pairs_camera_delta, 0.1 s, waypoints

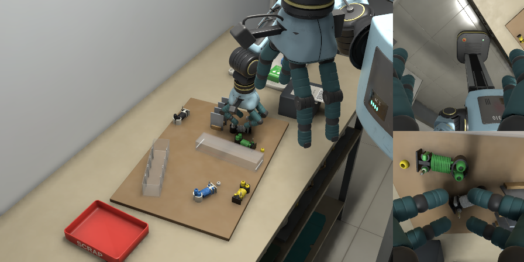R 139 -20 1614, 3 75 66, -90 -27 35, 17, tips 18 -17 109, 19 16 109, -19 16 109, -19 -16 109. L 126 -35 706, 0 79 61, -32 -58 75, 112, tips 19 66 131, 19 -66 131, -19 -66 131, -19 66 131. Base. Camera 1040, 0 -79 -61

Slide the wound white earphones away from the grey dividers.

R: position x=+0 y=+0 z=+0 rotation rx=+0.1 ry=-1.1 rz=-0.6 grip=+1 thumb thumb_x=+0 thumb_y=-2 thumb_z=+0 index index_x=+0 index_y=+2 index_z=+0 middle middle_x=+0 middle_y=+3 middle_z=+0 ring ring_x=+0 ring_y=-3 ring_z=+0 | L: position x=+0 y=+0 z=-1 rotation rx=+0.0 ry=-0.1 rz=+0.1 | base forward=+0 left=+0 turn_left=+0.1
